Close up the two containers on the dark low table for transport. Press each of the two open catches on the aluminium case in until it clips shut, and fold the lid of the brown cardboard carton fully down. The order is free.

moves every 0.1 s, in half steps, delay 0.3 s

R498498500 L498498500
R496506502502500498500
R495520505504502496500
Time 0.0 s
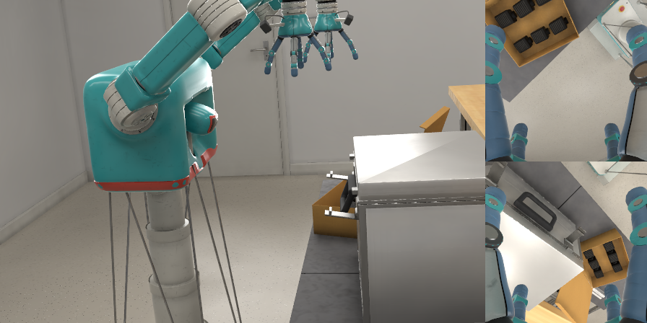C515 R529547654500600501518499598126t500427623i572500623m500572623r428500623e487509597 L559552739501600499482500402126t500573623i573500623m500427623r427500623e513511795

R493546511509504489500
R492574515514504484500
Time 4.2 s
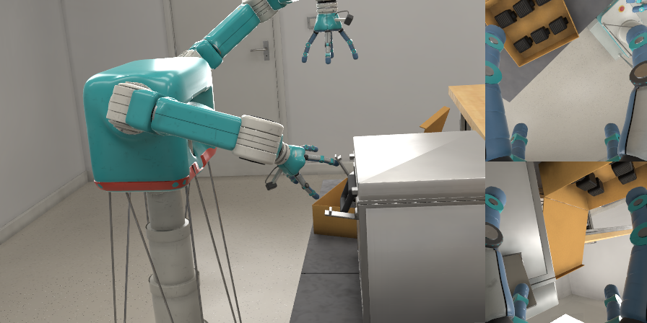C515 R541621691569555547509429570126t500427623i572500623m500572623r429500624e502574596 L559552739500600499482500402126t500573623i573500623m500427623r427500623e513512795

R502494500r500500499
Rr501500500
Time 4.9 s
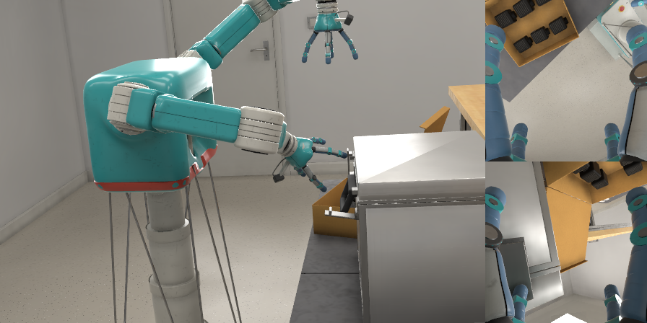C515 R545618690569555546510429570126t500427623i572500623m500572623r428500623e503571595 L559552739500600499482500402126t500573623i573500623m500427623r427500623e513512795

R437526447499506494500 L558556513493510479500
R441532430499506494500e455536439 L568566516491512477500
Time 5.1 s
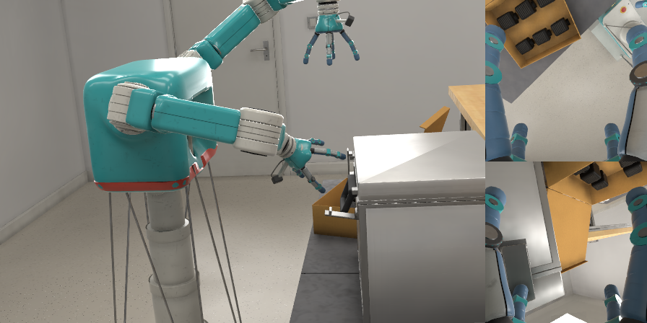C515 R543619689569555546510429570126t500427623i572500623m500572623r428500623e502572595 L560553740502600499481500402126t500573623i573500623m500427623r427500623e514512795

R454536417499506492500e444530432 L570568516491512475500
R469540411499508492500e435526429 L572568516491512475500
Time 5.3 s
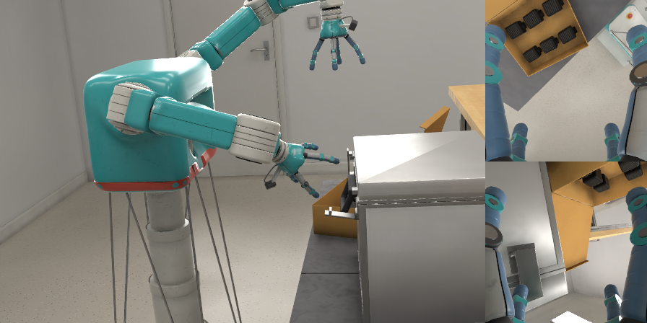C515 R537621685571554545510429570126t500427623i572500623m500572623r428500623e500575591 L566558741508600497478498403126t500573623i573500623m500427623r427500623e514514796

R479540408499508492500e429520430 L572566514491512475500
R483540405499508490500e426514432 L574566515491512475500
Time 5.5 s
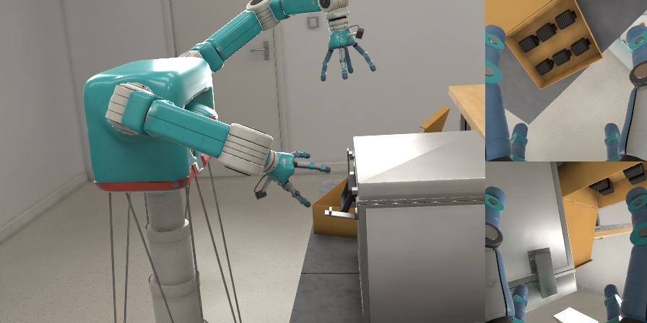C515 R532625676573553543510429570126t500427623i572500623m500572623r428500623e495579585 L574566742516598493473497404126t500573623i573500623m500427623r427500623e516518798

R483538405499508490500e420512437 L574568515491512475500
R485534407499508492500e423504445 L576566511491512475500
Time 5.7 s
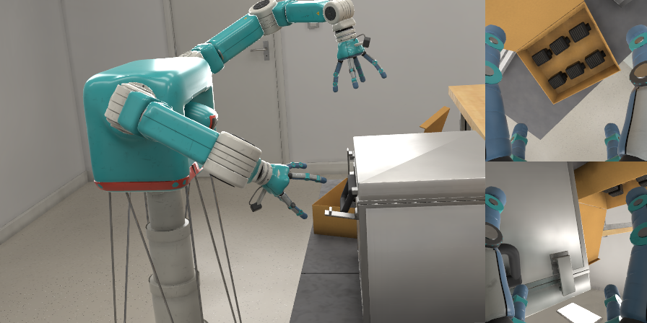C515 R529630667576551541510429570126t500427623i572500623m500572623r428500623e489582577 L582573743525596489469497405126t500573623i573500623m500427623r427500623e517522800

R487530409499508492500e426496450 L576564509493512475500
R491524410499508492500e431490458 L577564503493510477500
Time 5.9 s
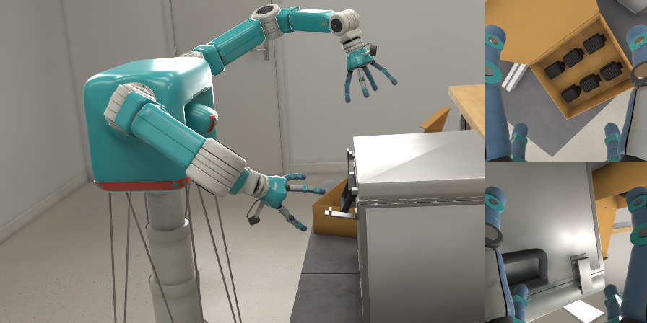C515 R527634656579548538509429570126t500427623i572500623m500572623r428500623e481583570 L591581745533593484464497407126t500573623i573500623m500427623r427500623e519527801

R496518414499506494500e435484463 L578562497493510479500
R498510418500504496500e444474468 L575558487494508481500
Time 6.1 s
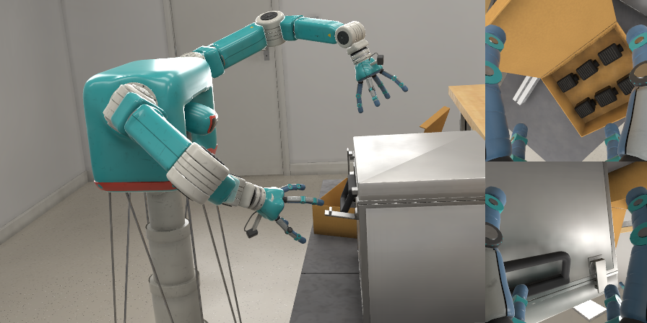C515 R526639644582545535509429570126t500427623i572500623m500572623r428500623e468583561 L601590746542588479459498409126t500573623i573500623m500427623r427500623e522535801

R501504423500504496500e450470472 L570550480494506485500
R501500437500504496500 L552536480495506489500
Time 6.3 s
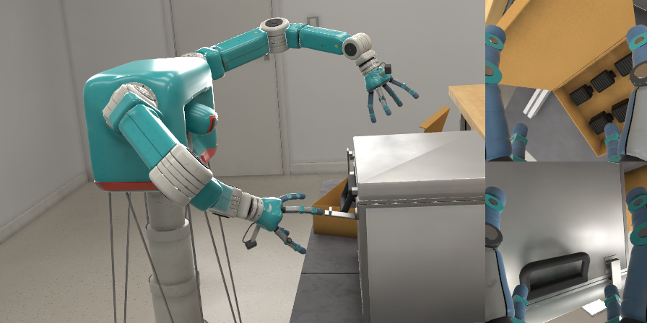C515 R525640637584544533509429570126t500427623i572500623m500572623r428500623e464582559 L608595746546585476456499410126t500573623i573500623m500427623r427500623e523537800

R501500456 L532522484497504492500
R499496478 L515506492
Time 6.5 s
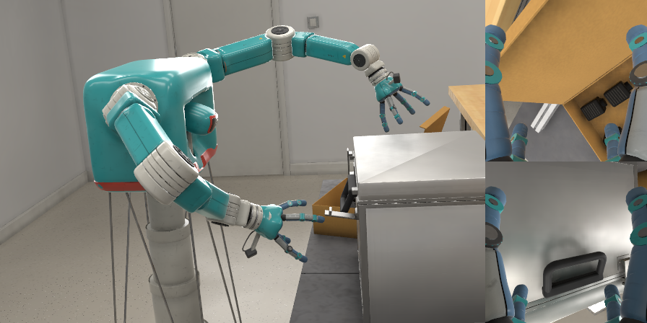C515 R525641628585543532509429570126t500427623i572500623m500572623r428500623e458580556 L616601744551582473454500411126t500573623i573500623m500427623r427500623e527544797

L504500498
hold
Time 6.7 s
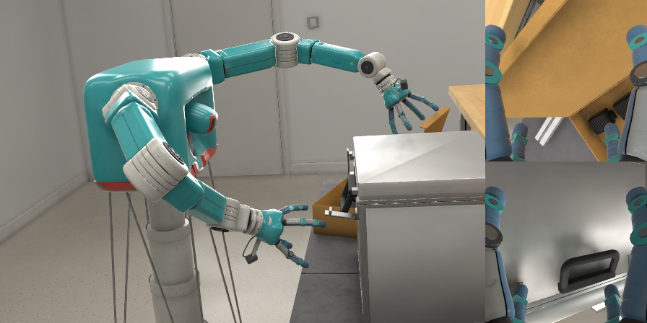C515 R526642621586542531509429570126t500427623i572500623m500572623r428500623e452576553 L622605742553579470452500412126t500573623i573500623m500427623r427500623e530550791

hold
hold
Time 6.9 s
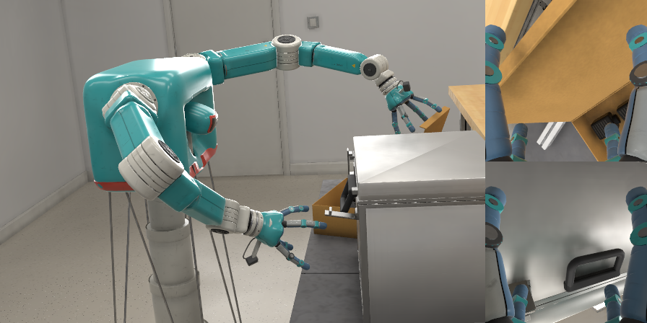C515 R526642620586542531509429570126t500427623i572500623m500572623r428500623e452576553 L623606741554579470452500412126t500573623i573500623m500427623r427500623e531551790

hold
L496494500
L496492500
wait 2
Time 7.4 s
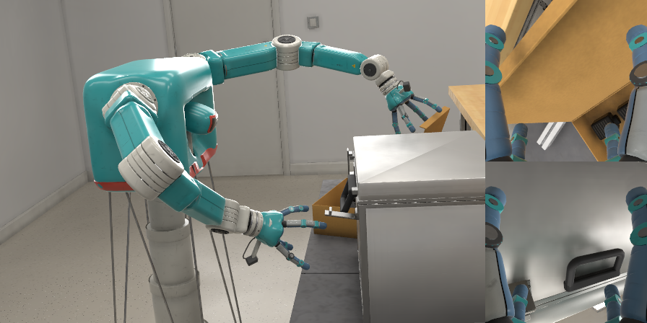C515 R526642620586542531509429570126t500427623i572500623m500572623r428500623e452576553 L623606741554579470452500412126t500573623i573500623m500427623r427500623e531551790

hold
R508486499
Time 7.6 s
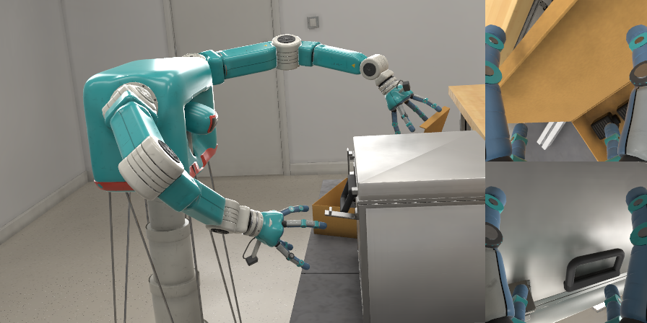C515 R526641620586542531509429570126t500427623i572500623m500572623r428500623e452576553 L623605741554579470452500412126t500573623i573500623m500427623r427500623e530550790

R516472498
R522458497
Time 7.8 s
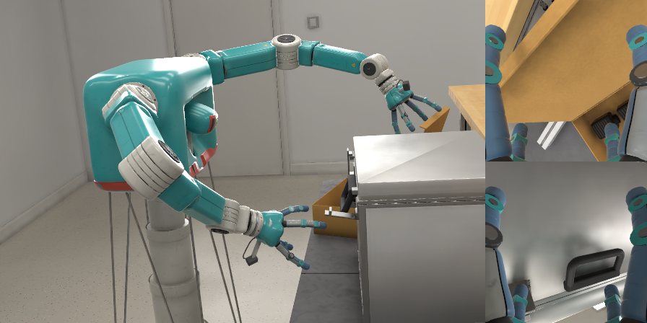C515 R526641620586542531509429570126t500427623i572500623m500572623r428500623e452576553 L623605741554579470452500412126t500573623i573500623m500427623r427500623e530550790

R524448497
R520444498
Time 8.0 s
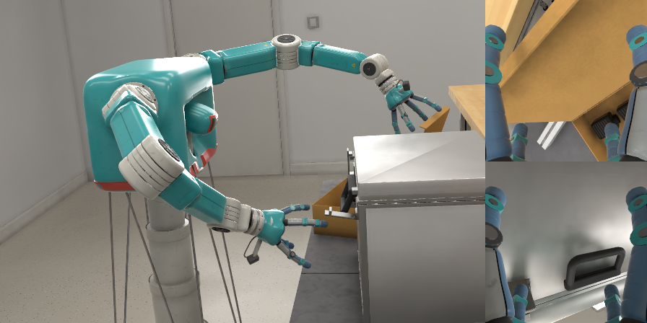C515 R527640620586541531509429570126t500427623i572500623m500572623r428500623e452575553 L623605741554579470452500412126t500573623i573500623m500427623r427500623e530550790

R518444498r499500500
R524450497r498500499
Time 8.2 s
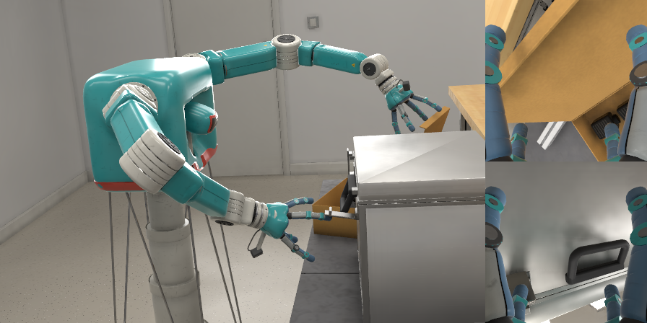C515 R529635619586542531509429570126t500427623i572500623m500572623r428500623e453573552 L623605741554579470452500412126t500573623i573500623m500427623r427500623e530550790

R528458497r497500499e515470504
R528470497e517474504
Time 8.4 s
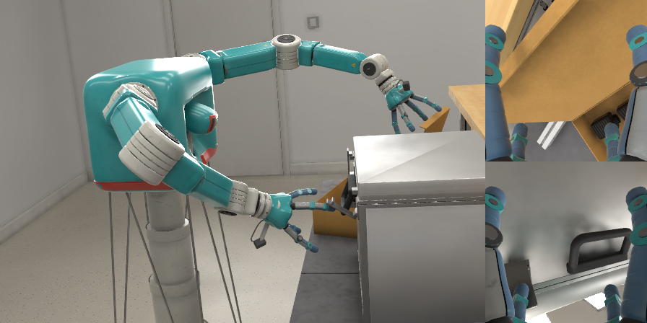C515 R531630619586542531510429570126t500427623i572500623m500572623r429500624e453569552 L623605741554579470452500412126t500573623i573500623m500427623r427500623e531550790

R524478497r496500499
R514488498
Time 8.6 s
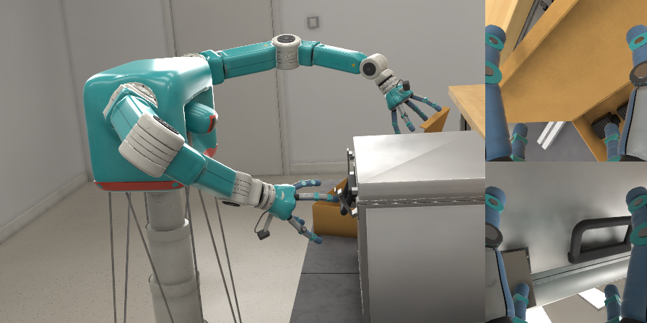C515 R534625619586542531509429570126t500427623i572500623m500572623r430500624e453565552 L622605741554579470452500412126t500573623i573500623m500427623r427500623e531550790

Rr500500501
Rr502500500
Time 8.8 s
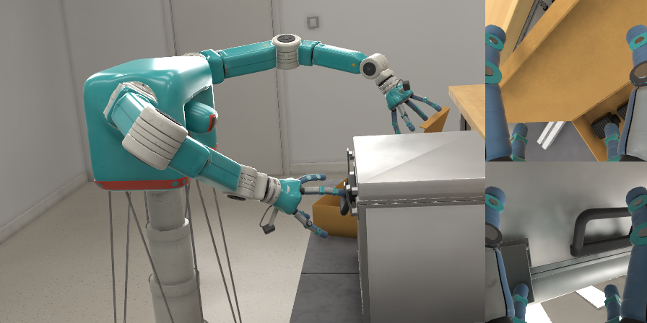C515 R537622618586541531509429570126t500427623i572500623m500572623r428500623e455562552 L623605741554579470452500412126t500573623i573500623m500427623r427500623e530550790

Rr502500500
R496498498 L500498500
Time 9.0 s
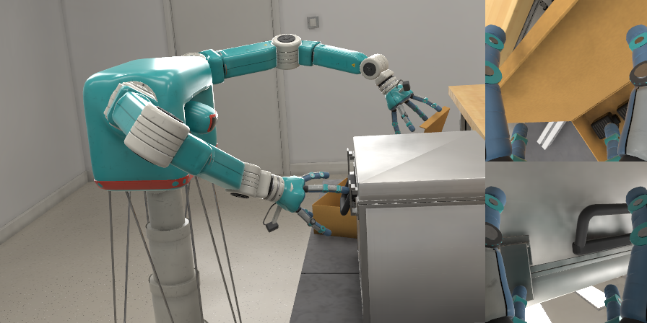C515 R539621618586541531509429570126t500427623i572500623m500572623r426500623e456561552 L623605741554579470452500412126t500573623i573500623m500427623r427500623e531550790

R489500493 L504504498
R480504484 L507512495
R466512470 L511520493
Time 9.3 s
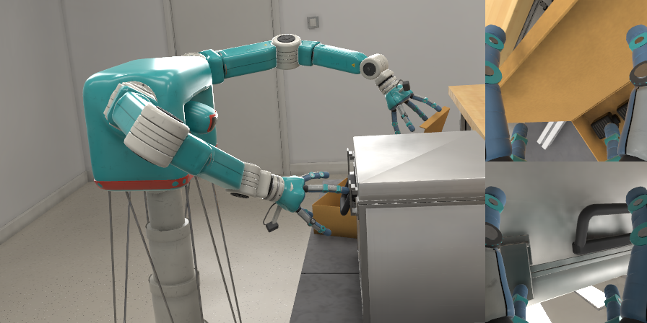C515 R539621618586541531509429570126t500427623i572500623m500572623r428500623e456561552 L623605741554579470452500412126t500573623i573500623m500427623r427500623e531550790

R454516455 L513524492
R448518450 L505524495
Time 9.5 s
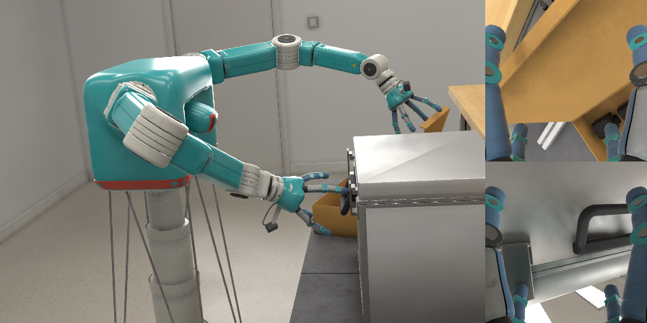C515 R538621618586542531509429570126t500427623i572500623m500572623r428500623e455561552 L623606741554579470452500412126t500573623i573500623m500427623r427500623e531551790

R448520450 L496518500
R448520452 L483504508
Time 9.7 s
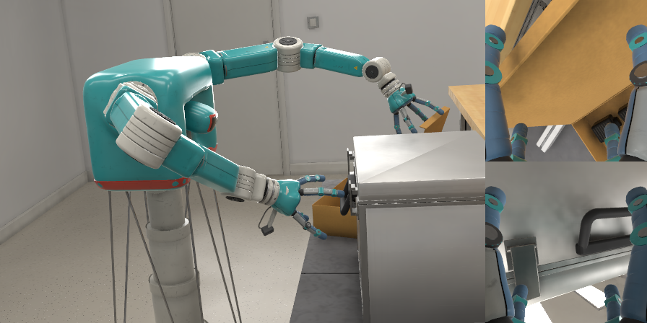C515 R535623615586542531509429570126t500427623i572500623m500572623r428500623e451561551 L625608741554579470452500412126t500573623i573500623m500427623r427500623e532553788

R450518454 L470492518
R462512464 L453482526
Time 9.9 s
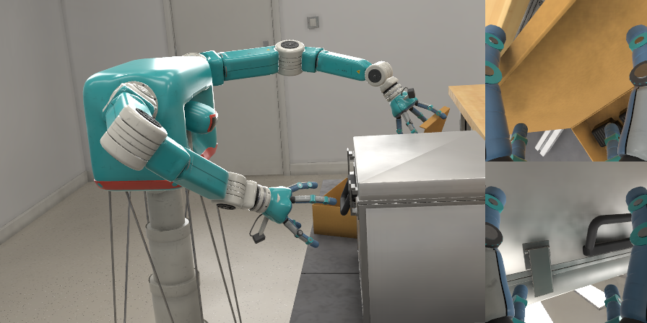C515 R529625609586542531509429570126t500427623i572500623m500572623r428500623e444560550 L626611740554579470452500412126t500573623i573500623m500427623r427500623e532555786

R475508477 L436480536i496500502
R487502489 L422482541
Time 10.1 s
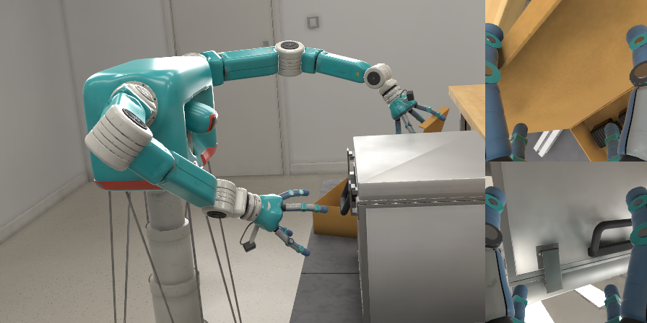C515 R524628604586542531509429570126t500427623i572500623m500572623r428500623e438559549 L624612740554579470452500412126t500573623i575500622m500427623r427500623e532555787

L415488546i495500502
L411498549
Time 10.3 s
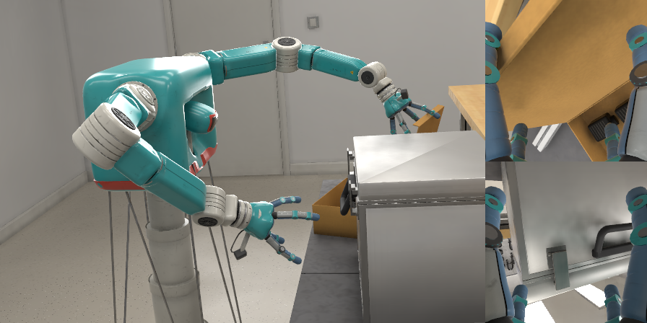C515 R519630599586541531509429570126t500427623i572500623m500572623r428500623e433558548 L618610744554579471452500412126t500573623i575500622m500427623r427500623e527549797

L411510547498500500500e441476567
L411522547498500498500i497500501
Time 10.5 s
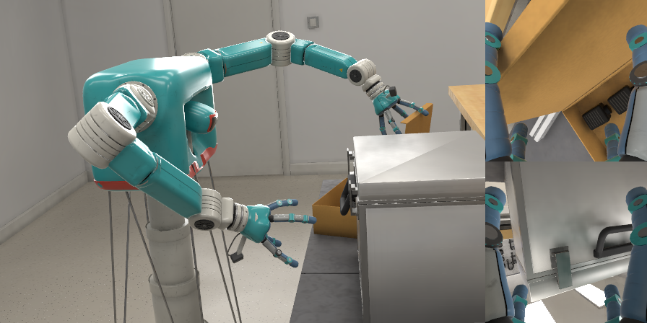C515 R518630598586541531509429570126t500427623i572500623m500572623r428500623e432558548 L610608749554579471452500412126t500573623i575500622m500427623r427500623e522545806

L413530545498500498500
L417536544498500498500i501500500
